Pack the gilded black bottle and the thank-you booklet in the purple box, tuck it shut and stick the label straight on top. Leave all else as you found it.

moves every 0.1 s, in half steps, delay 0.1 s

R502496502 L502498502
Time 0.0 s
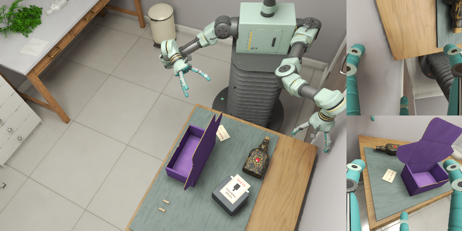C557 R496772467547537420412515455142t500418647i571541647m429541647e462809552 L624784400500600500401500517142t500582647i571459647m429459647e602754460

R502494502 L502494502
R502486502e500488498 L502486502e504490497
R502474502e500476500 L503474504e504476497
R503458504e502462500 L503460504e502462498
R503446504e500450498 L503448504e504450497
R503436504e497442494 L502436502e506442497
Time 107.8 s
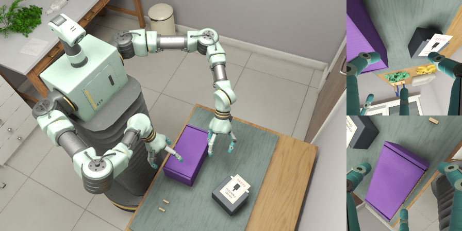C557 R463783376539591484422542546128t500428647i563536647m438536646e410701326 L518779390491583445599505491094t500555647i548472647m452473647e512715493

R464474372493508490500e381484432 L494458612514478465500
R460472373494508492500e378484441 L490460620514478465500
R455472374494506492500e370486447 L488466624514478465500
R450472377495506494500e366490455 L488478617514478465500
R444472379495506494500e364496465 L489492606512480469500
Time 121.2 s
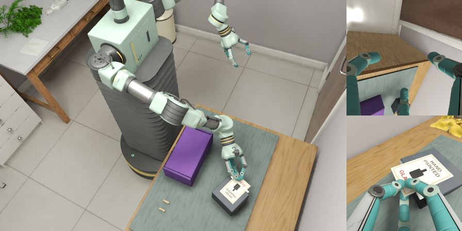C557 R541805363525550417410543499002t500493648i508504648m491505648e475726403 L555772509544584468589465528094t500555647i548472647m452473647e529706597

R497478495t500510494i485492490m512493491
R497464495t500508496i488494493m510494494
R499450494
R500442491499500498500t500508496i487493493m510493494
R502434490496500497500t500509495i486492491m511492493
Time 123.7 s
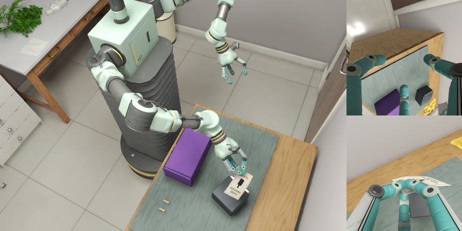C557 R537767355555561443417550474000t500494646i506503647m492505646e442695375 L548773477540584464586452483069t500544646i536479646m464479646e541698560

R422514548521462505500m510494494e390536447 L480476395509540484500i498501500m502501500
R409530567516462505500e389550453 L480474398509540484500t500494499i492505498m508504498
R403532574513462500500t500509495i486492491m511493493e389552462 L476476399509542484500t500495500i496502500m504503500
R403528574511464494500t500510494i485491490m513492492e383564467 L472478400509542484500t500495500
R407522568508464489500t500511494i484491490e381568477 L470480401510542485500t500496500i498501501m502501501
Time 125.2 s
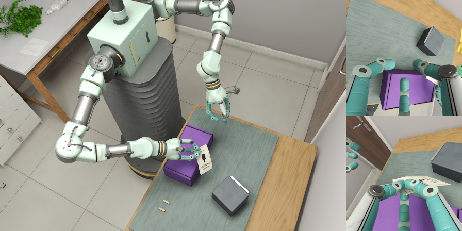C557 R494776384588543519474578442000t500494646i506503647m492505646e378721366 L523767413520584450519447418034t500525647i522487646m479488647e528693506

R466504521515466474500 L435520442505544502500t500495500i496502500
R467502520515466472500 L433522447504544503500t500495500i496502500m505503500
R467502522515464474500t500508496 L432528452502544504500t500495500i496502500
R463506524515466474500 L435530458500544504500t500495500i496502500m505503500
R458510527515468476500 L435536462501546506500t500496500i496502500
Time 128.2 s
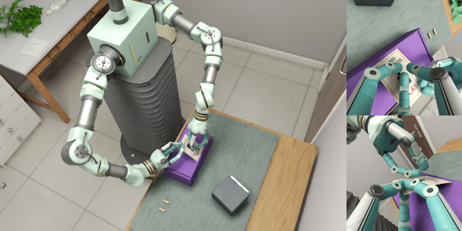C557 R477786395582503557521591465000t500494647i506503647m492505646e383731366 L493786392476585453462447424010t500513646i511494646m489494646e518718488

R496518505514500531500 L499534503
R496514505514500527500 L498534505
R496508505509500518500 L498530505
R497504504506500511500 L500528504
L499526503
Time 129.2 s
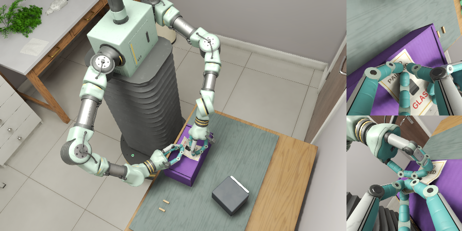C557 R477791395580513558502597475000t500494647i506504648m492505646e383729366 L493798392476585452462447424008t500513646i510496645m490496645e516727488

Rt500498500i502501500m498501500 Li502496502m498497502
Rt500497500i503501500m497501500 Lm498496502
Li502495503m497495502
Ri501500500
Li503494503m497495502
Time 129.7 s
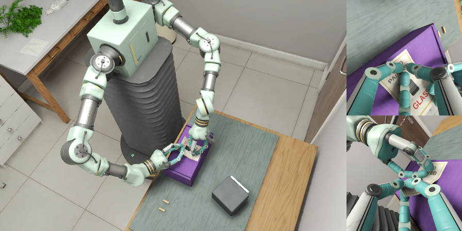C557 R477791395580513558502597475006t500490647i509505648m489507647e383729366 L493798392476584452462446425007t500513646i510496646m490495646e516727487

Rt500496500i503502500m496501500
R499496503i503502499 Li504493503m497494502
Rm496501500 Li505493503
Ri501501499m497500500 Li505492503
Rt500497500i502502500m495501500 Lm496494502
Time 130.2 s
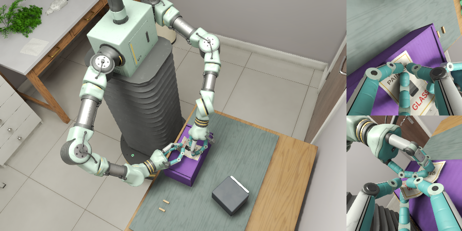C557 R477791395580513558502597475014t500487647i512507647m486509647e383729366 L493798392476584452462446425008t500513646i509495646m489495646e516727487

R499496503 Li506492503m496494503
Ri502501500m496501499 Lm496493503
R499494503 Li507491504
Rt500497500i503501500m496500499 L499504507502500499500
hold
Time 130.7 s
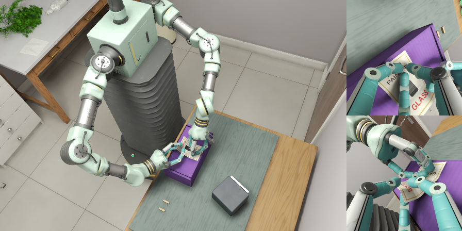C557 R477790395580513558502597475020t500484647i514508647m482511646e383729366 L492798392476584452462446425008t500513646i510495646m490494646e516727487

Rt500496500i503502500m496500500 Li507491504m495493503
Rt500498500m499499500 Lm495493503
R499496503m503499501 Lm495493504
Rm504499501 Li507491505
R499496503 Lm494494504
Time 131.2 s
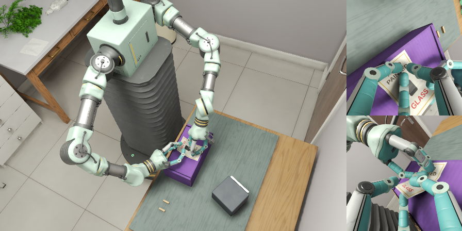C557 R476790395580513558502597475026t500480647i517510647m479511647e383729366 L492798392476585452462447425009t500513646i511494646m490493646e516727487

R494496506 Li507491504
R485496510
R471496518 Li508490504
R462498522 Lm493493503
R463498520
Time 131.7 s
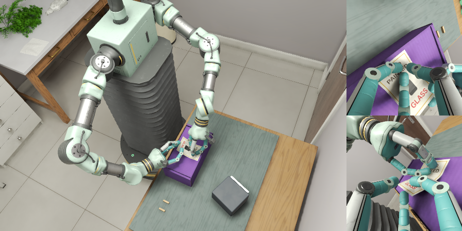C557 R473790397580513558502597475024t500480647i517510647m482510647e380728366 L492798392476585452462447425009t500513646i511494646m489494647e516727487

R471498518
R483496511 Li508490504
hold
hold
Li509489504
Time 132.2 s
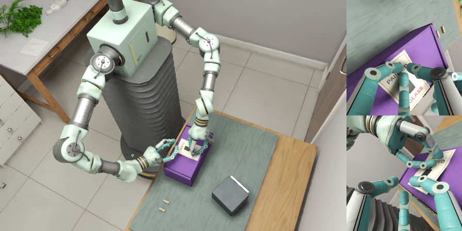C557 R469790399580513558502597475024t500480647i517510647m482510647e377727367 L492798392476585452462447425010t500513646i511494646m489493647e516727487

hold
R498496501 L500506504m493494503
R494488497 L500500504
R484476491 L498492505
R468458478 L492484511
R454444468 L483478516m496496502
R436436457 L468478521i505494502m499499500
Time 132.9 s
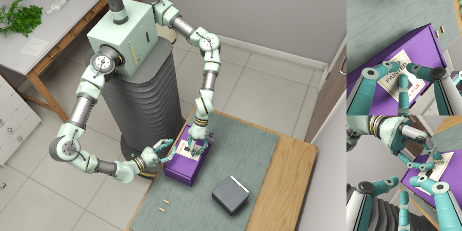C557 R464784395580513558502597475024t500480647i517510647m482510647e371723368 L492796393476585453462447424021t500513646i517487649m483488649e517725488

R427436448t500496500i503502500m498502500 L457484525i501498501m504504498
R422442437t500491500i508504500m493504500 L453494527i495506498m506505498
R422448430t500497500i503502500m498501500 L459504524i493509497m505505498
R430454424t500491500i508505500m492504500 L471512518
R439460424t500493500i507504500m493504500 L484518508i496505498
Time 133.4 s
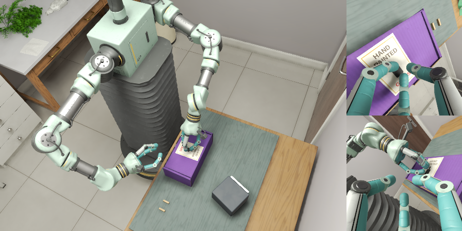C557 R448773381580514558502597475036t500474647i522513647m478513647e357715374 L483795397476585453462447424013t500513646i513491648m488493647e518722489

R456468438 L492520506
R469476455 L497516504
R483486477e499506503 L498508505
hold
L497496504i500498500
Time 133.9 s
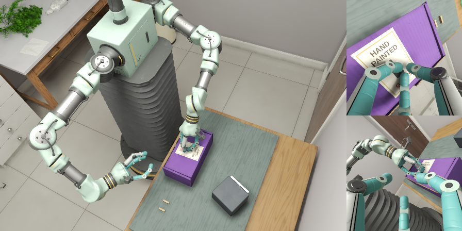C557 R442768371580513558502597475050t500467647i528517647m471516647e355714375 L483798397476585453462447424010t500513646i511495646m488495646e518724489

L494488506m500498500
L486482507
L478480514
L473490517e497484495
L473502517
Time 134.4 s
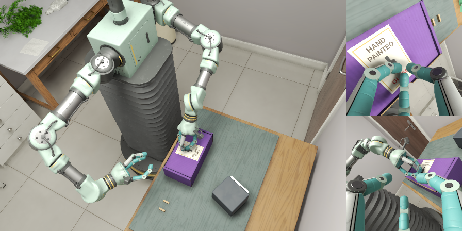C557 R442768371580513558502597475050t500467647i529517647m471516647e355715375 L480796399476585453462447424010t500513646i511493646m489493646e518721489

L482512512
L490514507
L497512504
L497504504
L497494504i501500501
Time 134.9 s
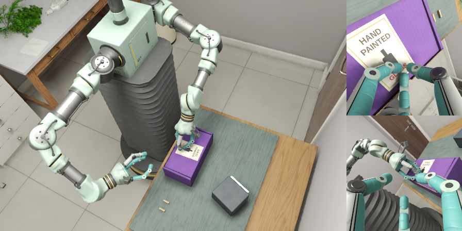C557 R442768371580513558502597475050t500467647i529517647m471516647e355715375 L478798400476585453462447424010t500513646i510494646m489494646e518722488

L497484504
L497468504i501499501
L499454503
L500454504
L500464504
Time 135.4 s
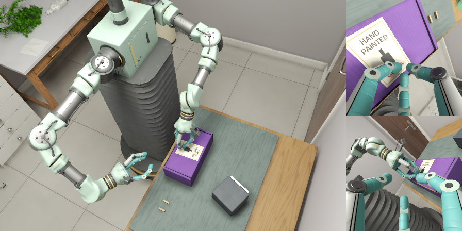C557 R442768371580513558502597475050t500467647i529517647m471516647e355715375 L477792400476585453462447424011t500513646i512493647m489493646e518718489

hold
L499490503
hold
L499496503
hold
L498494505
L500486509
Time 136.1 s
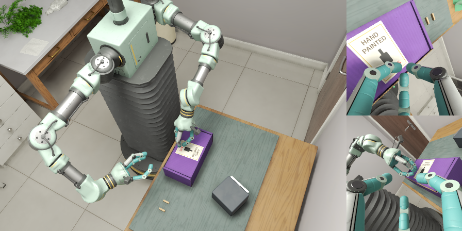C557 R442768371580513558502597475050t500467647i529517647m471516647e355715375 L477790400476585453462447424011t500513646i511493647m489493646e519716489

L501476515t500503501i503498500m497499501
L505458527
L507442544499500498500t500504500i504498500m496498500
L513436563495498496500t500506500i505497500m495497500
L517440579494496494500t500503500i503499500m497498500
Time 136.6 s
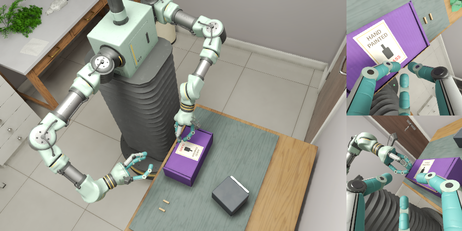C557 R442768371580513558502597475050t500467647i529517647m471516647e355715375 L479782406477585452461447425019t500518647i515491647m485492647e523708494

L522448593494494492500t500508500i507496500m493496500
L525454602494492489500t500503500i503498500m497498500
L525458607493492488500t500510500i509495500m491495500
L525460607492492489500t500503500i503498500m497498500
L523460603493492490500t500509500i508495500m492495500
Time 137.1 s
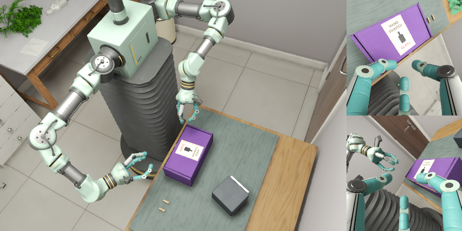C557 R442768371580513558502597475050t500467647i529517647m471516647e355715375 L485772427486583446462446425038t500527647i523487647m477487647e532697512

L522462597493492490500
L516468577496494493500e516470560
L511478555497496495500i502499500
L507486530
hold
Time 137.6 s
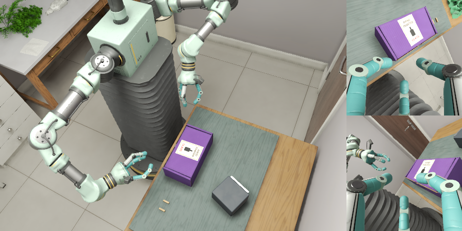C557 R442768372580513558502597475050t500467647i529517647m471516647e356715375 L489766442493582443462445426050t500533647i528484647m472484647e536692525

hold
hold
hold
hold
L497498504
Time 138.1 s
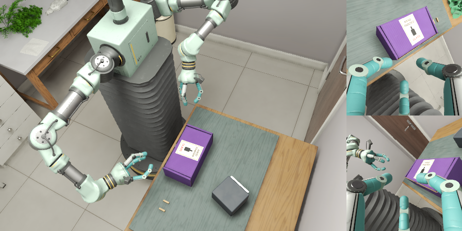C557 R442768371580513558502597475050t500467647i529517647m471516647e355715375 L489766442493582443462445426050t500533647i528484647m472483647e536692526

hold
hold
hold
hold
hold
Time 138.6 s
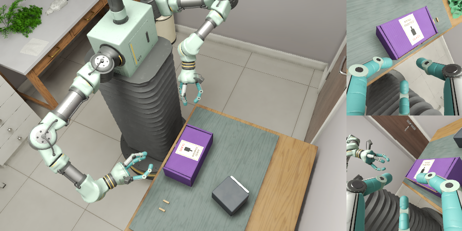C557 R442768371580513558502597475050t500467647i529517647m471516647e355715375 L489766442493582443462445426050t500533647i528484647m472483647e536692526

done
